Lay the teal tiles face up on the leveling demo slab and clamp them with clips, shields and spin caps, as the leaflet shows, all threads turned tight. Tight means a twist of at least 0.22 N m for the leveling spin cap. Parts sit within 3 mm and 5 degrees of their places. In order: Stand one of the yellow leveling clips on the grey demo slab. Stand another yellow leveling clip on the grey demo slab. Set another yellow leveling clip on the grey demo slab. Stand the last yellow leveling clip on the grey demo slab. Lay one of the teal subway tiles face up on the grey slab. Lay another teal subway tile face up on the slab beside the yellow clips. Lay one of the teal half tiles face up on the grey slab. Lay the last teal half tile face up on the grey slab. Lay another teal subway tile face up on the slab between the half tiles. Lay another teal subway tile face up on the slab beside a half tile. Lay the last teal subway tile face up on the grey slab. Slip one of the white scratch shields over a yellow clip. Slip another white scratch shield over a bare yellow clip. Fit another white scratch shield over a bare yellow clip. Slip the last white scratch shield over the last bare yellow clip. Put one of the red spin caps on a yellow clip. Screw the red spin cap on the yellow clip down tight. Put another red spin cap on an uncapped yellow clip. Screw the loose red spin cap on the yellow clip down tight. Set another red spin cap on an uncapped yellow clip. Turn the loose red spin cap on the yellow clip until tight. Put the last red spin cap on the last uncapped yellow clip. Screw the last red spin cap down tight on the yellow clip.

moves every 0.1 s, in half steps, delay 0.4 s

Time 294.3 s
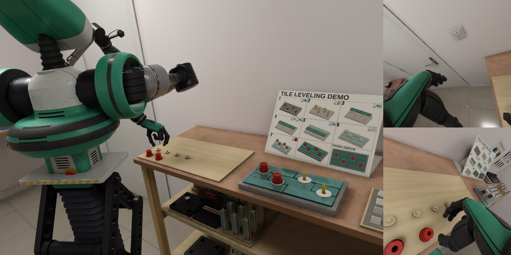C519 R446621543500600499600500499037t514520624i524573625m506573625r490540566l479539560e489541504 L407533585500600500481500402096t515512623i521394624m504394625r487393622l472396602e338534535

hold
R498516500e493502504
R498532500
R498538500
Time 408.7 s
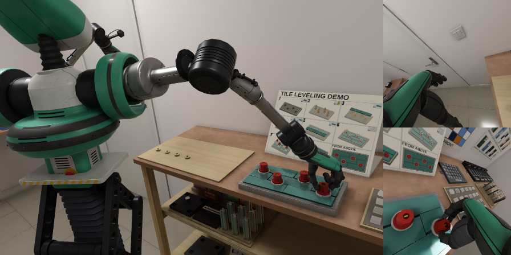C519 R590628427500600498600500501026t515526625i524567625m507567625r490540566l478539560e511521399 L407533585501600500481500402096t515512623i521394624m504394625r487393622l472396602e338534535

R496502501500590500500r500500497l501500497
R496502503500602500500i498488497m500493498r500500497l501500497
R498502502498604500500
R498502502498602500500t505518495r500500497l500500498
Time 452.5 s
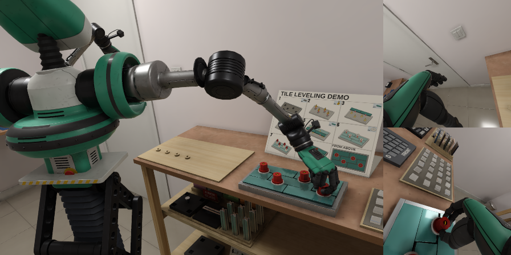C519 R588629427500600499551499414021t515528623i523570625m506557623r490541556l478542551e519530412 L407533585501600500481500402096t515512623i521394624m504394625r487393622l472396602e338534535

Rr500500502
Ri500498500r500500502l500500502
hold
R502500500500502500500
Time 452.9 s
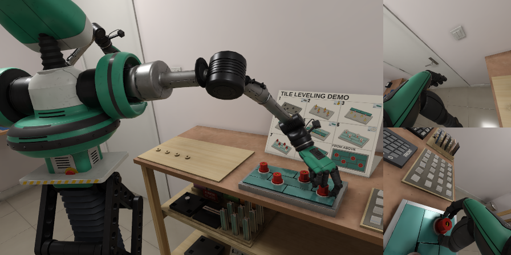C519 R589630427500600499552500415042t515520624i523576625m506578625r490540563l478539556e519530413 L408533585500600500481500402096t515512623i521394624m504394625r487393622l472396602e338534535

R506500501498522500500
R512500500498546500500
R514500499500560500500
R513500495500564500500
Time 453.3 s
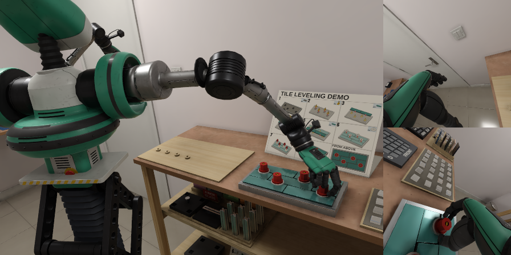C519 R589630427500600499552500415038t515520624i524573625m507574625r490540566l478539560e519530412 L408533585500600500481500402096t515512623i521394624m504394625r487393622l472396602e338534535

R508498490498560500500
R506498489498554500500
R502498491500534500500
hold
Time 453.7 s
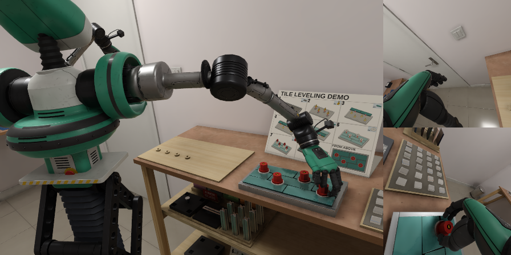C519 R591630427500600499523499403038t515520624i524573625m507574625r490540566l478539560e522533420 L408533585501600500481500402096t515512623i521394624m504394625r487393622l472396602e338534535

hold
hold
R498500498
R497500496
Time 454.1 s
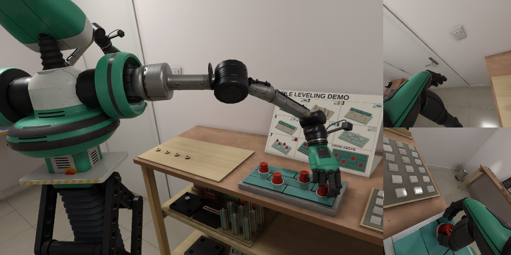C519 R593629425500600499491499400038t515520624i524573625m507574625r490540566l478539560e524537432 L408533585500600500481500402096t515512623i521394624m504394625r487393622l472396602e338534535

R497498495
R497498495
R497498495
hold
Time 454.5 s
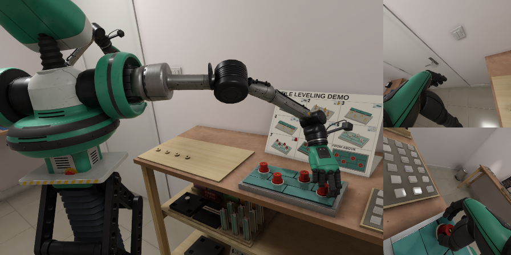C519 R592629425500600499492499400038t515520624i524573625m507574625r490540566l478539560e524537432 L407533585500600500481500402096t515512623i521394624m504394625r487393622l472396602e338534535

hold
R498500498
Rt499503500
hold
